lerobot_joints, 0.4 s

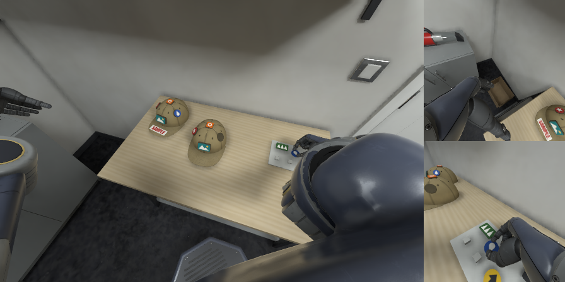R joints 74 36 15 55 37 -99 -56, 290 -583 53, 15 49 -86, 96 -29 1, 10, tips 16 29 125, 16 64 126, 7 44 69, -10 41 61, -21 40 56. L joints 5 88 55 22 -32 -76 26, 758 268 316, 7 -64 -77, -79 -51 35, 96, tips 15 12 123, 21 -106 124, 4 -106 125, -13 -107 122, -28 -104 102. Torso joints 643. Base. Head -28 53. Camera 100 -36 696, 53 -28 -80, -47 -88 0
{"right_j1.pos": 74.2, "right_j2.pos": 35.6, "right_j3.pos": 15.0, "right_j4.pos": 54.6, "right_j5.pos": 37.4, "right_j6.pos": -99.1, "right_j7.pos": -55.6, "right_grip.pos": 10, "right_thumb_x.pos": 15.6, "right_thumb_y.pos": 29.2, "right_thumb_z.pos": 124.8, "right_index_x.pos": 15.6, "right_index_y.pos": 64.2, "right_index_z.pos": 126.0, "right_middle_x.pos": 6.5, "right_middle_y.pos": 44.1, "right_middle_z.pos": 68.7, "right_ring_x.pos": -9.5, "right_ring_y.pos": 41.0, "right_ring_z.pos": 61.4, "right_little_x.pos": -21.1, "right_little_y.pos": 39.9, "right_little_z.pos": 55.7, "left_j1.pos": 5.3, "left_j2.pos": 88.2, "left_j3.pos": 54.8, "left_j4.pos": 21.6, "left_j5.pos": -32.2, "left_j6.pos": -75.6, "left_j7.pos": 26.3, "left_grip.pos": 100, "left_thumb_x.pos": 15.0, "left_thumb_y.pos": 12.0, "left_thumb_z.pos": 123.1, "left_index_x.pos": 21.1, "left_index_y.pos": -105.7, "left_index_z.pos": 124.2, "left_middle_x.pos": 4.0, "left_middle_y.pos": -106.2, "left_middle_z.pos": 125.3, "left_ring_x.pos": -12.5, "left_ring_y.pos": -106.9, "left_ring_z.pos": 121.5, "left_little_x.pos": -28.1, "left_little_y.pos": -104.4, "left_little_z.pos": 102.2, "t1.pos": 642.9, "forward.pos": 0.0, "left.pos": 0.0, "turn_left.pos": 0.0, "pan.pos": -27.9, "tilt.pos": 52.8}

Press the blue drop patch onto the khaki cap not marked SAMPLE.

{"right_j1.pos": 74.2, "right_j2.pos": 35.9, "right_j3.pos": 15.0, "right_j4.pos": 55.5, "right_j5.pos": 37.5, "right_j6.pos": -100.1, "right_j7.pos": -54.8, "right_grip.pos": 0, "right_thumb_x.pos": 15.8, "right_thumb_y.pos": 34.9, "right_thumb_z.pos": 123.4, "right_index_x.pos": 16.3, "right_index_y.pos": 58.5, "right_index_z.pos": 124.5, "right_middle_x.pos": 6.4, "right_middle_y.pos": 44.0, "right_middle_z.pos": 68.5, "right_ring_x.pos": -9.6, "right_ring_y.pos": 41.2, "right_ring_z.pos": 61.2, "right_little_x.pos": -20.9, "right_little_y.pos": 39.9, "right_little_z.pos": 55.8, "left_j1.pos": 5.3, "left_j2.pos": 88.2, "left_j3.pos": 54.8, "left_j4.pos": 21.6, "left_j5.pos": -32.2, "left_j6.pos": -75.6, "left_j7.pos": 26.3, "left_grip.pos": 100, "left_thumb_x.pos": 15.0, "left_thumb_y.pos": 11.9, "left_thumb_z.pos": 123.1, "left_index_x.pos": 21.1, "left_index_y.pos": -105.6, "left_index_z.pos": 124.2, "left_middle_x.pos": 4.0, "left_middle_y.pos": -106.2, "left_middle_z.pos": 125.3, "left_ring_x.pos": -12.6, "left_ring_y.pos": -106.9, "left_ring_z.pos": 121.5, "left_little_x.pos": -28.2, "left_little_y.pos": -104.3, "left_little_z.pos": 102.2, "t1.pos": 642.9, "forward.pos": 0.1, "left.pos": 0.1, "turn_left.pos": 0.0, "pan.pos": -27.8, "tilt.pos": 52.7}
